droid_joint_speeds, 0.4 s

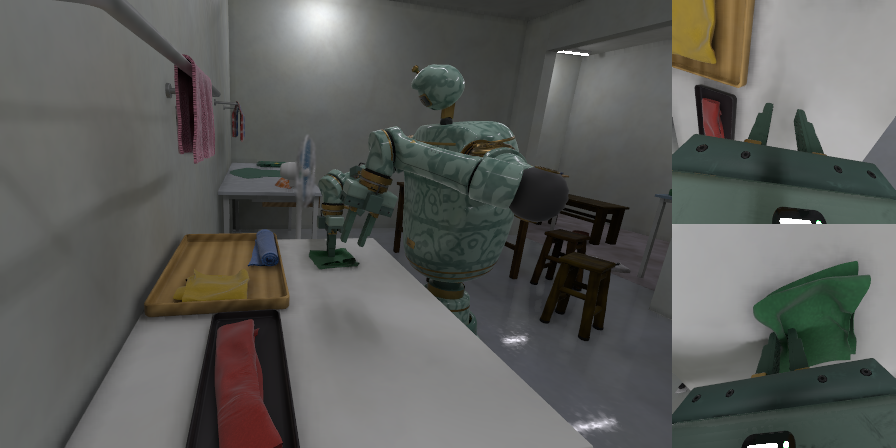R joints 68 11 -72 99 105 -125 -57, 427 16 14, 1 7 -100, -1 100 7, 13. L joints 84 72 -66 126 117 -107 -4, 445 309 152, 26 -7 -96, -96 -1 -26, 31. Torso joints 298. Base. Camera 661 1030 386, -23 -94 -26, -97 22 6

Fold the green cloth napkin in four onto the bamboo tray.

[0.01, 0.00, -0.01, 0.01, 0.02, -0.01, 0.01, 0.93, 0.00, 0.00, 0.00, 0.00, 0.00, 0.00, 0.00, 0.72, 0.000, 0.000, 0.000, 0.000]
